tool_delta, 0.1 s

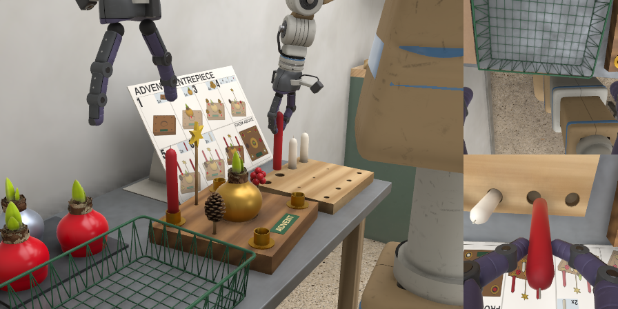R 115 309 1163, -15 98 10, -57 -1 -82, 17, tips 0 -18 145, 0 16 146. L -119 126 602, 0 100 0, 46 0 89, 126, tips 0 75 146, 0 -74 147. Base. Camera 464, 0 31 95, 100 0 0

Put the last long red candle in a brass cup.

R485542479499501493485t500511496i500483493 L500500500500500500500 B500500500
